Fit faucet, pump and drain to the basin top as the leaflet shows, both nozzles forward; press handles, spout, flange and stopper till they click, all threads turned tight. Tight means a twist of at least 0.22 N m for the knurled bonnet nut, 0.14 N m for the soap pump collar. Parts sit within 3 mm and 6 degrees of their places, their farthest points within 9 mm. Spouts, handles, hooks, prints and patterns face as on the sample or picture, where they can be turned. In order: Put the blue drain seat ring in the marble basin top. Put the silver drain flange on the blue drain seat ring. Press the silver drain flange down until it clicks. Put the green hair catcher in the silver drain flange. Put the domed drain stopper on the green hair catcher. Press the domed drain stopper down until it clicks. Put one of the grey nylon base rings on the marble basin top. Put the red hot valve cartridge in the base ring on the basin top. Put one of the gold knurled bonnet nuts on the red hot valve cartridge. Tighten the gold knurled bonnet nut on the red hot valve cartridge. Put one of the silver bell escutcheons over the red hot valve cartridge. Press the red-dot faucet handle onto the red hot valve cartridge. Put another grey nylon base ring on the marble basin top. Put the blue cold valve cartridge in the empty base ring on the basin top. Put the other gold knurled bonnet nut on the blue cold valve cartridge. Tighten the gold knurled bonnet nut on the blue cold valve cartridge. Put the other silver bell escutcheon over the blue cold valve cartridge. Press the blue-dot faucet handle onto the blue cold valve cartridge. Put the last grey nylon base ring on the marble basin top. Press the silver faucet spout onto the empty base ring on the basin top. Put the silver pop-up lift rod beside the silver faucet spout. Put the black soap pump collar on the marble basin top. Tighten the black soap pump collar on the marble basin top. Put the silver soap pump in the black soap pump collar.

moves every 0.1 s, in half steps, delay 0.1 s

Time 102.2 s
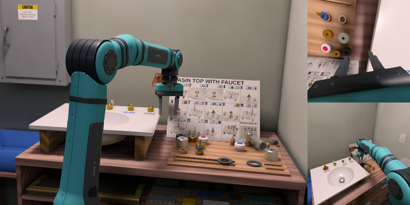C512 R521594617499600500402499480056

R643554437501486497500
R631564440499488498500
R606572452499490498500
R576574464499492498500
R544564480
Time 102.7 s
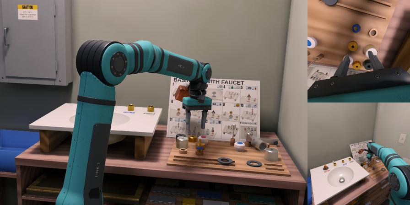C512 R548607605500600500404500472056

R521546489
R507526495
hold
hold
hold
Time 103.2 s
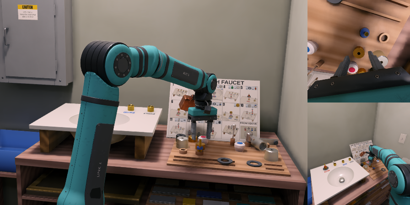C512 R553615603500600500405500470056

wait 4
R497496497
hold
hold
R498508501
R498522501
R498538501
R498546501
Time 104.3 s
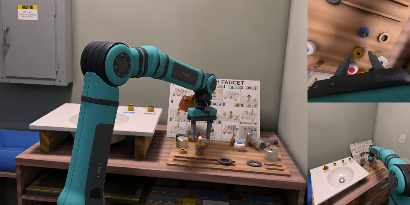C512 R552616603500600500405500470056

R499540498
R499528498
R499514498
hold
hold
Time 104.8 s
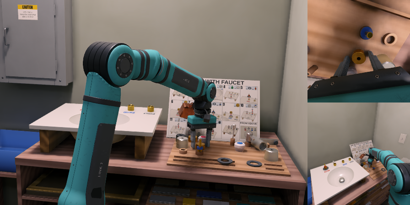C512 R552624604500600500405500470056

R497496499500500500479
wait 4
R499496498500500500493
R499496498500500500504
hold
hold
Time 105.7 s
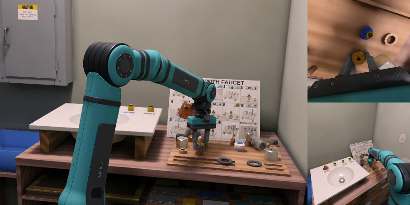C512 R552624604500600500405500470040

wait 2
R497484499
R496464500
R483432505502490499500
R464406513502478499500
R433390525500458500500
R404390539500442500500
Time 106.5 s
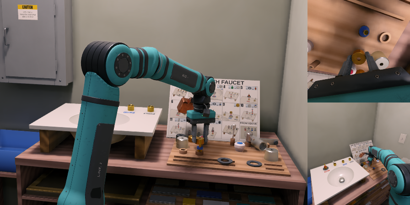C512 R551616605500600500406500466040

R379400552500426500500
R366414557501418502500
R357430558501412502500
R352440561501410502500
R348446562501408502500
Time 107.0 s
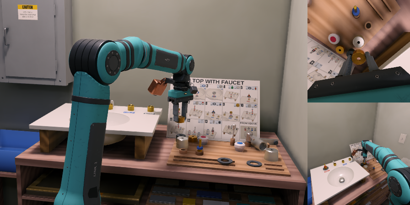C512 R525596616501600500438500422040

R346450563501406502500
R347454565501406502500
R347456565500406500500
R347456565500406500500
R347456565500406500500
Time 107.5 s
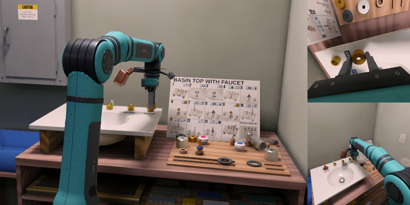C512 R495586629501600500499500400040

R347456565499406503500
R346456563499406503500
R347456565501406502500
R345456565501406502500
R345458565501406502500
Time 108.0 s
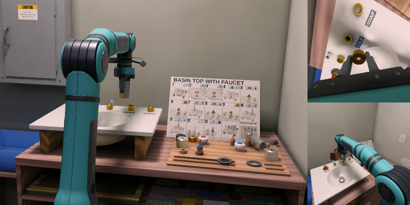C512 R467578641500600500556500417040

R347464565500406500500
R353480562500408500500
R365498555500416500500
R396526542501436502500
R432548528501458502500
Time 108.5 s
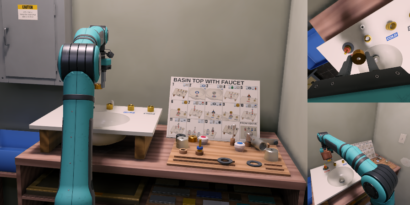C512 R437572654501600500595499468040

R466554512501478502500
R486544503
R496524500
hold
hold
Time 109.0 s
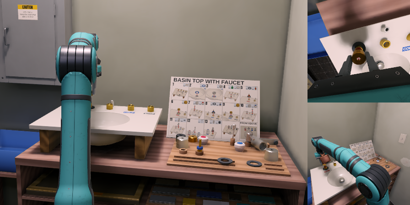C512 R427582658500600500599500487040

hold
hold
hold
hold
R503496497
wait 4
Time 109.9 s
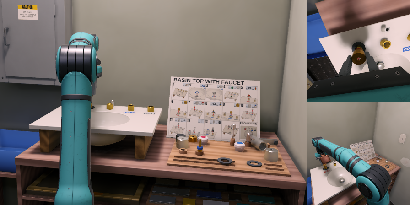C512 R428582658500600500599500487040

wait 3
R502500499
R502504499
R502508499
R499510498
R499510498
R499512498
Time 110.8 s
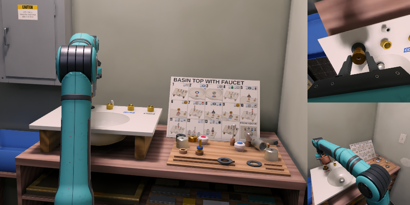C512 R428584658500600500599500487040

R501512497
R501512497
R501512497
R501510497
R501512497
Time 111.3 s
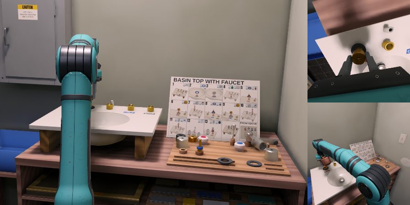C512 R428587658500600500599500487040

R501510497
R501512497
R499512498
R499512498
R499512498
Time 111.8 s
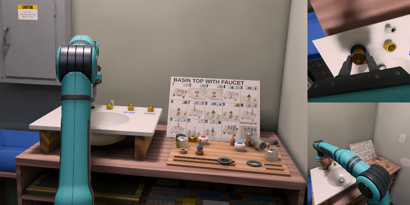C512 R428590658500600500599500487040

R502508499
hold
hold
R502498499
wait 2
R502498499502514499500
R502500499502534499500
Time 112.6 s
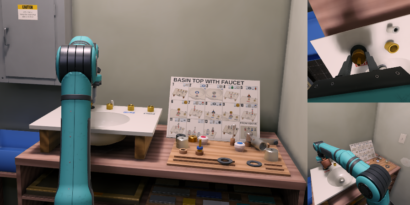C512 R427592658500600500599500487040

R502500499502570499500
R502500499500604500500
R502500499500628500500
R502500499500638500500
R502500499500640500500
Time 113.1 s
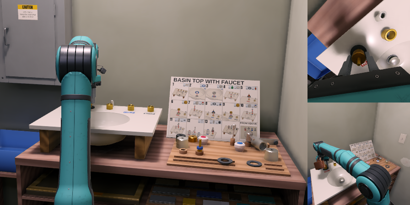C512 R427592658500600500581500441040

R502500499500642500500
R502500499498642501500
R502500499498642501500
R502500499498640501500
R502500499499642498500
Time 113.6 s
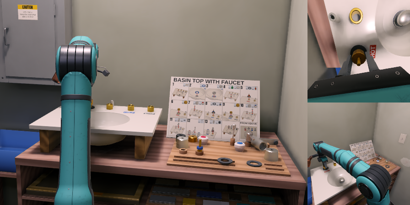C512 R427592658500600500485500401040

R502500499499642498500
R502498499499642498500
R502498499500640500500
R502498499500640500500
R502498499500642500500
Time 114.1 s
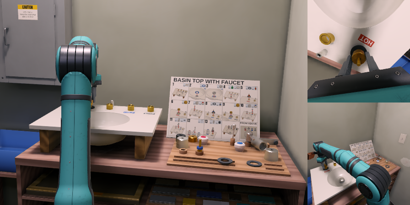C512 R427592658500600500409500458040

R502498499500642500500
R502498499500642500500
R502498499500642500500
R502498499500642500500
R502498499500642500500
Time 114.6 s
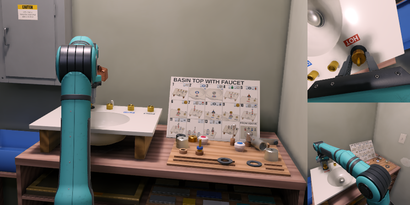C512 R427592658500600500416500554040

R502498499498640501500
R502498499498640501500
R502498499498642501500
R502498499499642498500
R502498499497642499500
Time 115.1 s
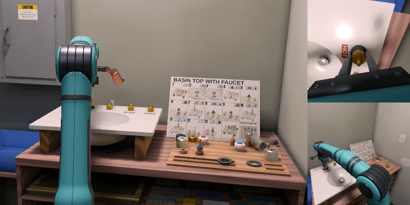C512 R427592658499600500489500599040

R502498499497640499500
R502498499498642501500
R502498499498636501500
R502498499498612501500
R502498499498578501511
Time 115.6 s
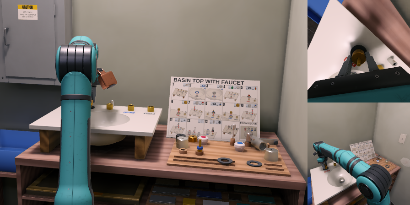C512 R427592658500600501582499557040

R502498499498530501500
R502496499498488501500
R501496497500438500500
R500496496500398500500
R500496496501372502500
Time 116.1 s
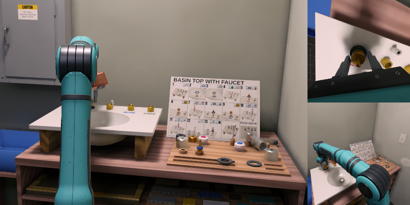C512 R428592658500600500589500546051

R501498497500362500500
R501498497501360502500
R501498497502360499500
R499496498503360501500
R499496498502360499500
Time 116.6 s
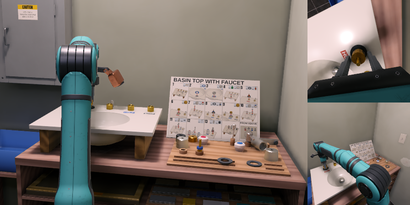C512 R428592658500600499515501599051

R499498498503360501500
R501498497502360499500
R501498497503360501500
R501496497500360500500
R502498499501360502500
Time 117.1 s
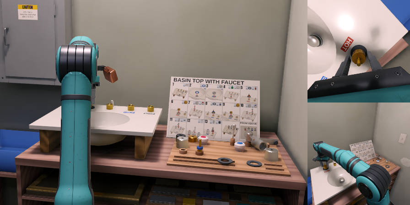C512 R428592658500600500425500566051

R502498499501360502500
R502498499501360502500
R501496497503360501500
R501496497503360501500
R501496497501360502500
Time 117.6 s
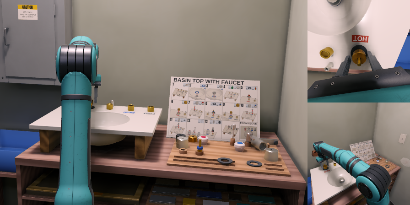C512 R428592658500600500404500473051

R501498497500360500500
R499498498500360500500
R499498498500360500500
R501496497500360500500
R502498499500360500500
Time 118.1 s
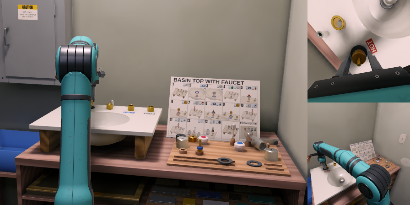C512 R428592658500600500480500402051

R502498499500360500500
R501498497500360500500
R499498498500360500500
R499498498500360500500
R499498498500366500500
